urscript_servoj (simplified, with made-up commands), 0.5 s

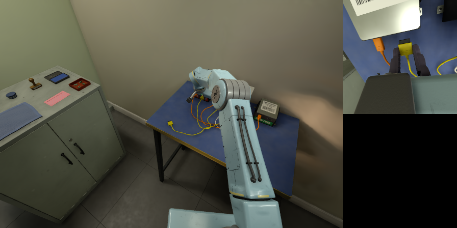R joints -5 62 11 57 -47 54 42, 794 82 58, 35 -18 -92, -46 -89 0, 24. Torso joints 540. Base. Camera 21 192 679, 70 6 -71, 9 -100 0
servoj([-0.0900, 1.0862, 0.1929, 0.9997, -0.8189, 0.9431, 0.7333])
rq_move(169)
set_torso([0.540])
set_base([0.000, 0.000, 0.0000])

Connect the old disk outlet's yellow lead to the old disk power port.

servoj([-0.0892, 1.1229, 0.1956, 0.9114, -0.8161, 1.0138, 0.6730])
rq_move(255)
